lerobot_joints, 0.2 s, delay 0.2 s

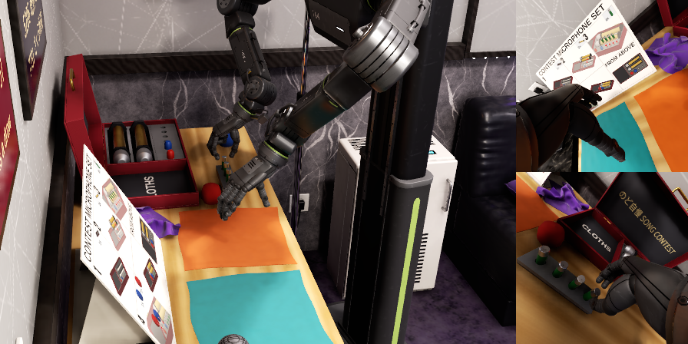R joints 33 57 -108 116 -18 -69 117, 288 -230 61, 0 0 -100, 98 -19 0, 26, tips 13 21 104, 20 60 105, 5 59 105, -8 34 55, -18 33 50. L joints 89 52 -141 123 8 -55 114, 415 226 177, 0 0 -100, -100 0 0, 81, tips 13 10 103, 18 -89 104, 3 -90 105, -11 -90 102, -24 -88 86. Torso joints 925. Base. Camera 883 1353 911, -35 -81 -47, -92 39 3
{"right_j1.pos": 33.3, "right_j2.pos": 56.6, "right_j3.pos": -107.5, "right_j4.pos": 115.8, "right_j5.pos": -17.8, "right_j6.pos": -68.8, "right_j7.pos": 117.4, "right_grip.pos": 32, "right_thumb_x.pos": 12.7, "right_thumb_y.pos": 21.0, "right_thumb_z.pos": 104.1, "right_index_x.pos": 19.7, "right_index_y.pos": 60.3, "right_index_z.pos": 105.2, "right_middle_x.pos": 5.1, "right_middle_y.pos": 59.1, "right_middle_z.pos": 104.8, "right_ring_x.pos": -8.2, "right_ring_y.pos": 33.7, "right_ring_z.pos": 55.0, "right_little_x.pos": -18.3, "right_little_y.pos": 32.7, "right_little_z.pos": 49.9, "left_j1.pos": 89.2, "left_j2.pos": 52.4, "left_j3.pos": -141.5, "left_j4.pos": 122.5, "left_j5.pos": 7.9, "left_j6.pos": -54.8, "left_j7.pos": 114.1, "left_grip.pos": 100, "left_thumb_x.pos": 12.7, "left_thumb_y.pos": 10.4, "left_thumb_z.pos": 103.3, "left_index_x.pos": 17.7, "left_index_y.pos": -89.1, "left_index_z.pos": 104.2, "left_middle_x.pos": 3.3, "left_middle_y.pos": -89.6, "left_middle_z.pos": 105.2, "left_ring_x.pos": -10.5, "left_ring_y.pos": -90.1, "left_ring_z.pos": 102.1, "left_little_x.pos": -23.7, "left_little_y.pos": -87.9, "left_little_z.pos": 85.7, "t1.pos": 924.9, "forward.pos": 0.0, "left.pos": 0.0, "turn_left.pos": 0.0}

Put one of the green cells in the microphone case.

{"right_j1.pos": 32.5, "right_j2.pos": 55.6, "right_j3.pos": -107.3, "right_j4.pos": 113.3, "right_j5.pos": -18.5, "right_j6.pos": -67.7, "right_j7.pos": 118.3, "right_grip.pos": 35, "right_thumb_x.pos": 12.8, "right_thumb_y.pos": 18.5, "right_thumb_z.pos": 104.9, "right_index_x.pos": 19.7, "right_index_y.pos": 59.0, "right_index_z.pos": 105.2, "right_middle_x.pos": 5.1, "right_middle_y.pos": 59.2, "right_middle_z.pos": 105.5, "right_ring_x.pos": -8.2, "right_ring_y.pos": 33.7, "right_ring_z.pos": 56.0, "right_little_x.pos": -17.3, "right_little_y.pos": 32.7, "right_little_z.pos": 49.9, "left_j1.pos": 89.2, "left_j2.pos": 52.4, "left_j3.pos": -141.5, "left_j4.pos": 122.5, "left_j5.pos": 7.9, "left_j6.pos": -54.8, "left_j7.pos": 114.1, "left_grip.pos": 100, "left_thumb_x.pos": 12.7, "left_thumb_y.pos": 10.4, "left_thumb_z.pos": 103.3, "left_index_x.pos": 17.7, "left_index_y.pos": -89.1, "left_index_z.pos": 104.2, "left_middle_x.pos": 3.3, "left_middle_y.pos": -89.6, "left_middle_z.pos": 105.2, "left_ring_x.pos": -10.5, "left_ring_y.pos": -90.1, "left_ring_z.pos": 102.1, "left_little_x.pos": -23.7, "left_little_y.pos": -87.9, "left_little_z.pos": 85.7, "t1.pos": 924.9, "forward.pos": 0.0, "left.pos": 0.0, "turn_left.pos": 0.0}
